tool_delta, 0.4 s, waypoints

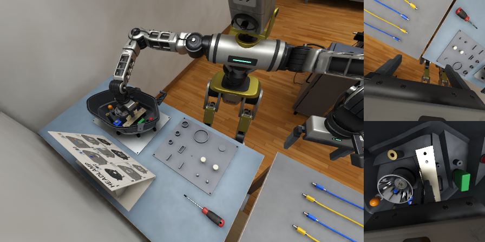R -332 741 568, 0 100 0, 79 0 -62, 5. L 340 470 206, 0 100 0, -95 0 32, 110. Base. Camera 836, -5 82 57, 100 7 0

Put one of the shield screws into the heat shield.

R500500498500500500507 L500500500 B500500500
